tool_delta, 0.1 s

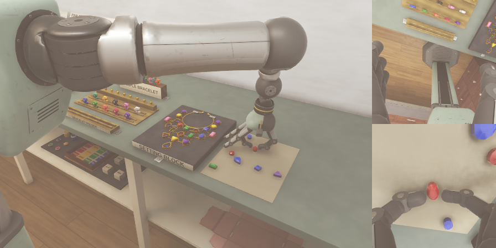R 230 579 776, -6 100 1, -98 -6 21, 18, tips 0 -19 129, 23 99 133, 0 17 130, -23 101 131. L -374 94 1039, 0 100 0, 94 0 -33, 126, tips 0 76 145, 23 -74 147, 0 -74 147, -23 -74 147. Base. Camera 589, -1 53 85, 100 1 0

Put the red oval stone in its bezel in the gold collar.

R500499503500500500501t500500500i500504496m500500500r500502498 L500500500500500500500
